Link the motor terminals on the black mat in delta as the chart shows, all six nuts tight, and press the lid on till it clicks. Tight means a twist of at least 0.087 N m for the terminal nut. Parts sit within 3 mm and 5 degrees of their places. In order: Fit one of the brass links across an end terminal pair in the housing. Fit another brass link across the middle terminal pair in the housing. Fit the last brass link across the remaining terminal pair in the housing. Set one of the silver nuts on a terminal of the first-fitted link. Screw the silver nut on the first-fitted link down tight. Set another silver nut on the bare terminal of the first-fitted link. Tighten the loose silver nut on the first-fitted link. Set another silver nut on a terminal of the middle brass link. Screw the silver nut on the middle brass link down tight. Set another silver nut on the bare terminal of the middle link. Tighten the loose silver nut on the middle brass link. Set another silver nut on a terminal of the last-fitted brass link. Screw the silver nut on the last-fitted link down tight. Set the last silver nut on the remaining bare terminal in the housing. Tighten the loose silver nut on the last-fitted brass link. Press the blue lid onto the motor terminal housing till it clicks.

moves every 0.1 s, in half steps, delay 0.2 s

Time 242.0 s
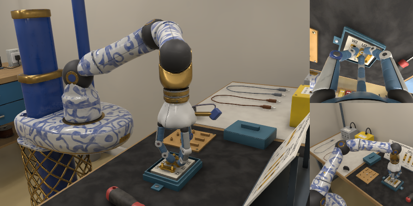C518 R509587413500600500454500411015t500485647i513508647m487508646e499517494

R498500500500390500500
R500500500500390500500e486476494
R500500500500388500500
R502500500500388502500
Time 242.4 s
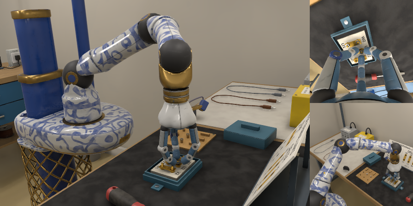C518 R509587413500600500532500405015t500485647i513508647m487508646e496511493

R500498500500388502500e482478492
R500498500500388500500
R500500500500390500500e482480490
R498498500500390500500
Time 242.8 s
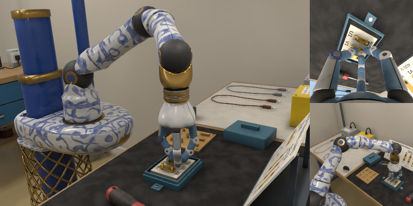C518 R509587413500600500590500457015t500485647i513508647m487508646e492507491

R500500500500388502500e482482490
R500500500500388502500
R500500500500390500500
R498498500500390500500e478482488
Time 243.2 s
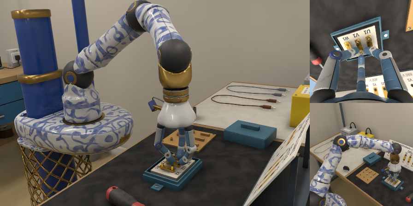C518 R509587413500600500593500536015t500485647i513508647m487508646e488502489

R500500500500396500500
R502502500500434500500
R500498500500474500500
hold
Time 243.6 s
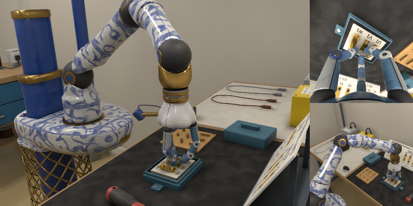C518 R509587413500600500544500590015t500485647i513508647m487508646e484499486

hold
R498500500500484500500t500503500i497498500m502499500
R498500500500470500500t500505500i496497500m504498500
R500502500500476500500t500505500i495497500
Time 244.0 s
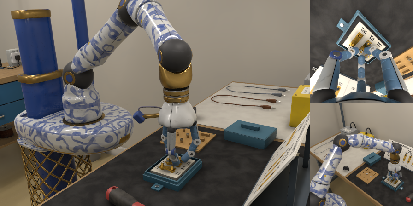C518 R509587413500600500539500592014t500485647i513508647m487508646e483499486

R500504500500494500500t500505500i495497500m504497500
R500504500500514500500t500500499i495497500m504497500
R500506500500534500500t500501500i498499499m501499500e514510506
R500506500500568500500t500504498i494497496m505497497
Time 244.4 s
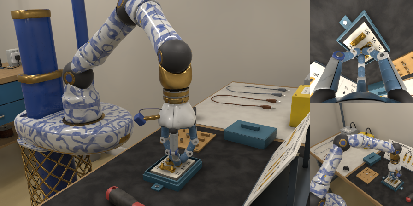C518 R509587413500600500526500597006t500489647i509505647m490506647e483498485

R500506500500598500500t500507497i492496494m507496495
R500506500500612500500e526522514
R500506500500614500500i493496496
R500506500500616500500i495497498m505496497e528526512
